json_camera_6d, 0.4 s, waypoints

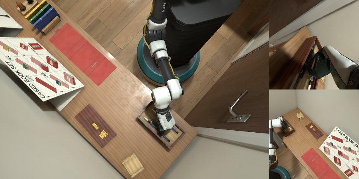R 136 181 1007, -31 46 83, 72 69 -12, 24, tips 15 19 124, 15 72 125, 6 45 63, -10 42 56, -22 42 51. Base. Camera 1084, 0 -16 -99
{"arm": {"position": [0.136, 0.181, 1.007], "rotation": [0.627, -0.559, 0.543, 0.716, 0.688, -0.118], "gripper": 0.024, "thumb": [0.015, 0.019, 0.124], "index": [0.015, 0.072, 0.125], "middle": [0.006, 0.045, 0.063], "ring": [-0.010, 0.042, 0.056], "little": [-0.022, 0.042, 0.051]}, "base": [0.000, 0.000, 0.000]}

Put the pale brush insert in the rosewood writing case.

{"arm": {"position": [0.137, 0.179, 1.016], "rotation": [0.597, -0.513, 0.617, 0.717, 0.687, -0.123], "gripper": 0.009, "thumb": [0.016, 0.040, 0.119], "index": [0.017, 0.054, 0.120], "middle": [0.006, 0.045, 0.063], "ring": [-0.011, 0.042, 0.056], "little": [-0.022, 0.042, 0.051]}, "base": [0.000, 0.000, 0.000]}
